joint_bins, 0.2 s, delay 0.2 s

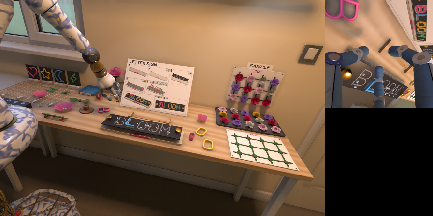R joints 33 25 -5 118 9 13 26, 454 -309 118, 32 -25 -91, 25 -91 34, 40, tips 0 -28 146, 24 14 146, -24 14 147. Torso joints 516. Base. Camera -346 -711 550, 86 15 -48, 21 -97 8

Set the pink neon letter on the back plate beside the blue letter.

124 146 134 95 121 173 127 73 128 128 128 128 128 128 128 128 128 128 128 128 128
